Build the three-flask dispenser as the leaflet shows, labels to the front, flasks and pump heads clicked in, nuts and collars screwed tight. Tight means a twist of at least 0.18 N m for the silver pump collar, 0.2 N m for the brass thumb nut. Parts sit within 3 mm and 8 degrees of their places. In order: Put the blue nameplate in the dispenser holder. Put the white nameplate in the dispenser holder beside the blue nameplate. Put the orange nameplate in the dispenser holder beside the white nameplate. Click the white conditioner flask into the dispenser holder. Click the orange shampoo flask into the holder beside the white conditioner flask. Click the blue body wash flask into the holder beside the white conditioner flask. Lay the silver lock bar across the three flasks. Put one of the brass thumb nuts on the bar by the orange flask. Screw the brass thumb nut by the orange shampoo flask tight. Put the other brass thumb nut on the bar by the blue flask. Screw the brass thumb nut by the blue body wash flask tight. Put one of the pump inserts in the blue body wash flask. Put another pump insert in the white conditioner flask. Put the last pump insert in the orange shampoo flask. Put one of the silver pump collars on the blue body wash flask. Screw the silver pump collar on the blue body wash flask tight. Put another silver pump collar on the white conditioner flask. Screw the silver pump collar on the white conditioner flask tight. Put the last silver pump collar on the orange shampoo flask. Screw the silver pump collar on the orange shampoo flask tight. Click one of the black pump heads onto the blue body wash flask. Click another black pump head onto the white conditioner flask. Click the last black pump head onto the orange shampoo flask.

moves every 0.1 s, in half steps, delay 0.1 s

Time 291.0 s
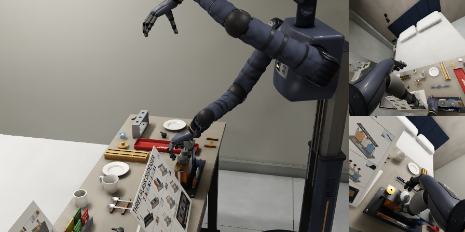C526 R503755669500600500403500523044t515517624i524576625m506577625r490541564l478540558e569711734 L486624692500600500599500512096t515512623i521394624m504394625r487393622l472396602e553600630

R468500479
R461498488t501504500
R461500506t501507499
R465500523
R479502537t497509499
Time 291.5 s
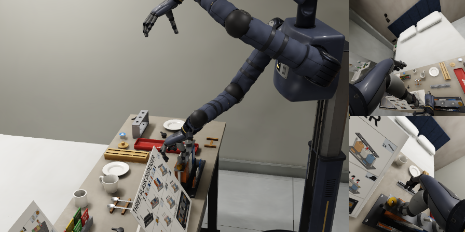C526 R495755666500600500403500523052t518511625i524578625m506578625r490541566l479540559e565708728 L486623691500600500599500512096t515512623i521394624m504394625r487393622l472396602e553600630

R495500546
R514502543t492503500
R531504531t492498500
R541504514t493495501
R542502494t496492501
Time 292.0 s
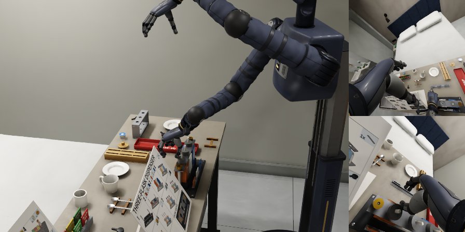C526 R494755675500600500403500523039t515524623i524578625m506578625r490541566l479540559e566709736 L486624692500600500599500512096t515512623i521394624m504394625r487393622l472396602e553600630

R534502479t499493501
R521502466t501492501e500500482
R505502460t504493501
R488500461t506496500
R474500472t508500500
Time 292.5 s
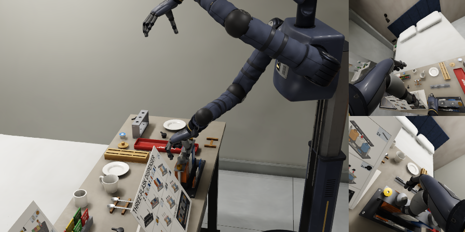C526 R501755670500600500403500523050t508512624i524578625m506578625r490541566l479540559e568710734 L486624692500600500599500512096t515512623i521394624m504394625r487393622l472396602e553600630

R463498487t508504500
R462500505t506507500
R466500521t502509500
R479500537t499510500
R494500545t496509500
